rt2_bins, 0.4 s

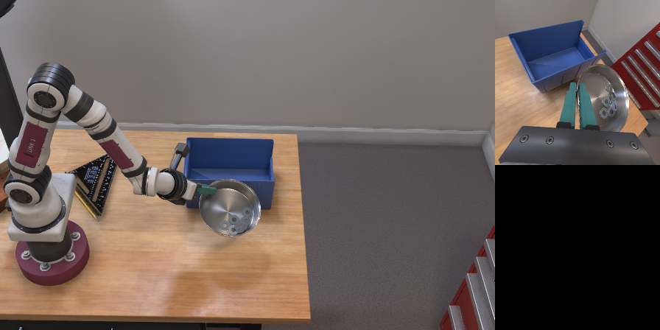R 383 92 162, 50 50 -71, 80 -58 16, 6. Camera 441 -859 1316, 2 67 -74, 100 0 3

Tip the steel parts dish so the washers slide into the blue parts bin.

0 129 169 159 137 138 126 255
